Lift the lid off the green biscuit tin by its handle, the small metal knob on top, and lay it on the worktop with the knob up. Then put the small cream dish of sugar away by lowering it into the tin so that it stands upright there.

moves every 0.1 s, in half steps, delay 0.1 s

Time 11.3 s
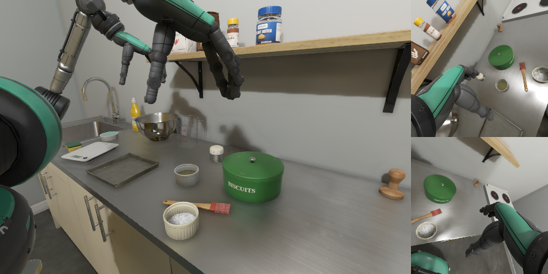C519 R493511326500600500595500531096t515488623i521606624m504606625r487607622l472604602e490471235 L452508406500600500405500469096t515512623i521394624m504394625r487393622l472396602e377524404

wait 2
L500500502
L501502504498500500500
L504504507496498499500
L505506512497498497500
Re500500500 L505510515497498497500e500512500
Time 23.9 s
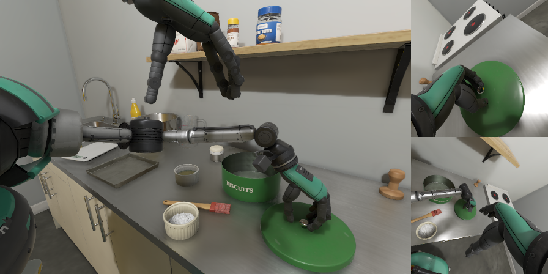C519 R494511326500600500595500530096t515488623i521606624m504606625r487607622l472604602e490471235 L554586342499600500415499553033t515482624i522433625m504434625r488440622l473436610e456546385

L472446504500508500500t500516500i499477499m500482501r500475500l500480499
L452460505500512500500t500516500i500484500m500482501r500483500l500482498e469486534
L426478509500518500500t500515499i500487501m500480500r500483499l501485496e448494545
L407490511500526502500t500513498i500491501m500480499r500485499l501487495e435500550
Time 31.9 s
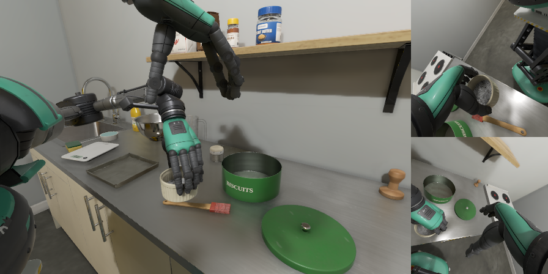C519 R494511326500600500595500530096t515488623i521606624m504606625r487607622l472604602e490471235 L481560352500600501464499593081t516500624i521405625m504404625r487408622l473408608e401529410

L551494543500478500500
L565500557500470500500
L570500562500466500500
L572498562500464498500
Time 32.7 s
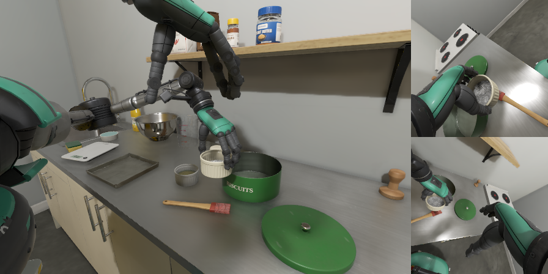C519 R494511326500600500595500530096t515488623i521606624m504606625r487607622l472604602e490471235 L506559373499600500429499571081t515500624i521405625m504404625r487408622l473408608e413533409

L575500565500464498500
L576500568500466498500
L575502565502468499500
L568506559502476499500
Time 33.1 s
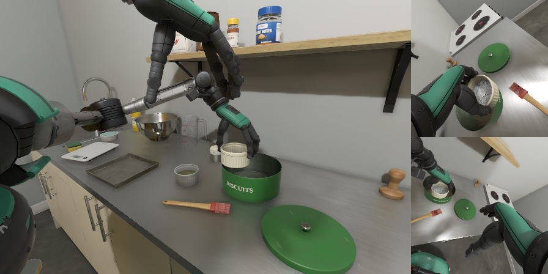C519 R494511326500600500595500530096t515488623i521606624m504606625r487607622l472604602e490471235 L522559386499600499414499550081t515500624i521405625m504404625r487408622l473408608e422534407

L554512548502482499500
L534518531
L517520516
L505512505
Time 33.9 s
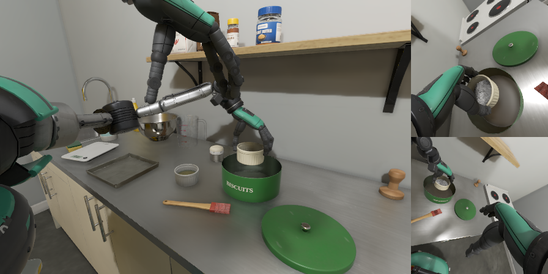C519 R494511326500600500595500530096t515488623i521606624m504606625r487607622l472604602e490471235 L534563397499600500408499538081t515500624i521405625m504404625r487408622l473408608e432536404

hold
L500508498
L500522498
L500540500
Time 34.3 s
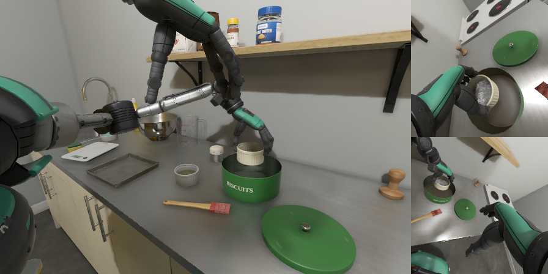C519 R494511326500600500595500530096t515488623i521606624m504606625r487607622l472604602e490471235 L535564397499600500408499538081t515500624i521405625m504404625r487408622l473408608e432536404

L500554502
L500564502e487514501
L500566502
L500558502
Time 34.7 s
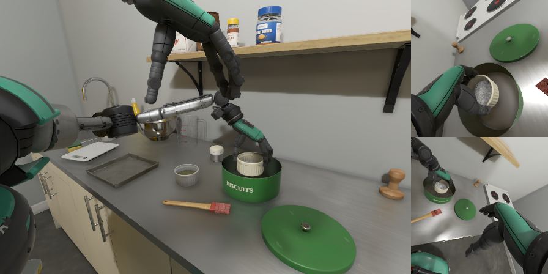C519 R494511326500600500595500530096t515488623i521606624m504606625r487607622l472604602e490471235 L535575397499600500408499538081t515500624i521405625m504404625r487408622l473408608e431539404

L500548500
L499532498
L499522498
L500514500
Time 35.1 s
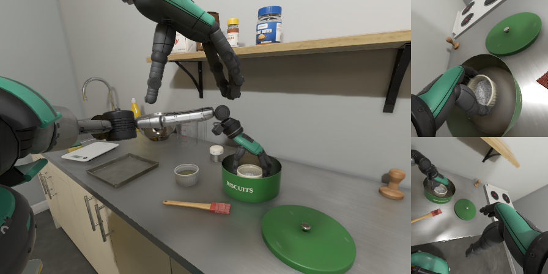C519 R494511326500600500595500530096t515488623i521606624m504606625r487607622l472604602e490471235 L535586397499600500408499538081t515500624i521405625m504404625r487408622l473408608e430542403

L500512500
hold
hold
hold
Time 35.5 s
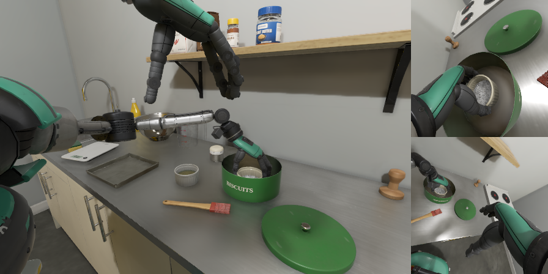C519 R493510326500600500595500530096t515488623i521606624m504606625r487607622l472604602e490471235 L535587397500600500408500538081t515500624i521405625m504404625r487408622l473408608e430543403

Lt500482501i499510501m500505500r501503500
Lt500494500i500503500m500502500r500501500
Lt500501500i500499500m500499500r500499500
L498500500t500501500i500499500m500499500r500499500l500498500
L498490500t500501500i500498500m500498500r500498500l500498499
L500476500t500501500i500498500m500497500r500497500l500497499
L502458500t500506500i500495500m500494500r500493500l500493497
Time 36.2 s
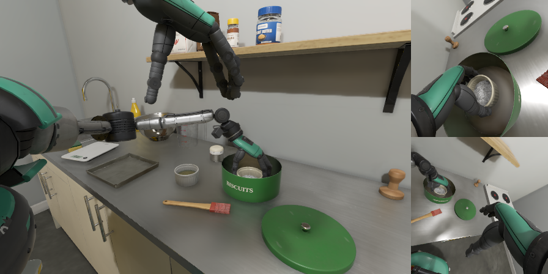C519 R494511326500600500595500530096t515488623i521606624m504606625r487607622l472604602e490471235 L535586397499600500408500538086t515503624i521403625m504402625r487406622l473409608e430543403

L500442498t500509499i500493500m500493500r500492500l499489495
L500422498t501506500m500496500r500493500l499491495
L498408500r500494500
L491402504
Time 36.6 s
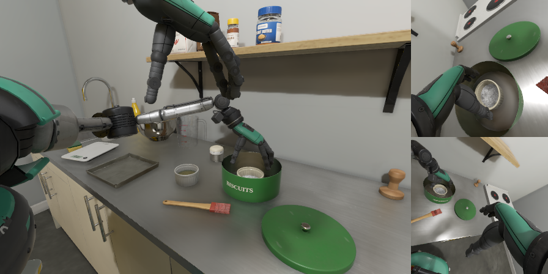C519 R494511326500600500595500530096t515488623i521606624m504606625r487607622l472604602e490471235 L535573397500600500408500538096t515512623i521396625m504395625r487397622l472399604e431540404

L480406508
L466420513e479468511
L455438516
L459460515
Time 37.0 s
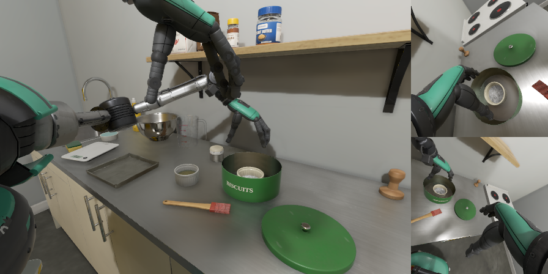C519 R494511326500600500595500531096t515488623i521606624m504606625r487607622l472604602e490471235 L530555399500600501408499538096t515511623i521396625m504395625r487394622l473399604e430533405

L471476511
L486488505
L496496501
hold
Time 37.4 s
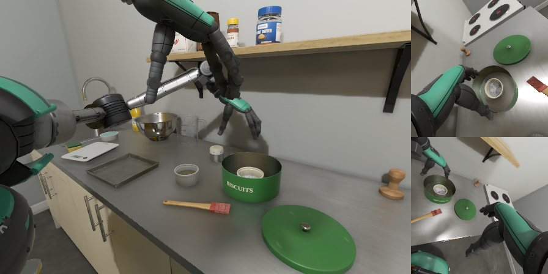C519 R493511326500600500595500530096t515488623i521606624m504606625r487607622l472604602e490471235 L525551401500600501408499538096t515511623i521396625m504395625r487394622l473399604e425531407

L500500500
hold
hold
hold
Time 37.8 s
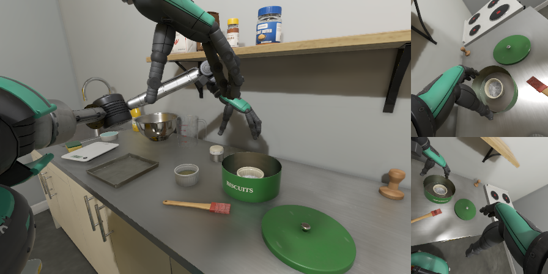C519 R494511326500600500595500530096t515488623i521606624m504606625r487607622l472604602e490471235 L525551401499600501408499538096t515511623i521396625m504395625r487394622l473399604e425531407

hold
hold
hold
hold
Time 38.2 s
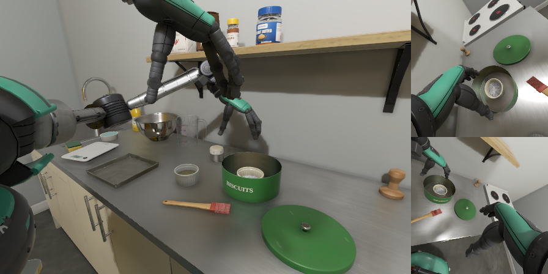C519 R494511326500600500595500530096t515488623i521606624m504606625r487607622l472604602e490471235 L525551401499600501408499538096t515511623i521396625m504395625r487394622l473399604e425531407

done
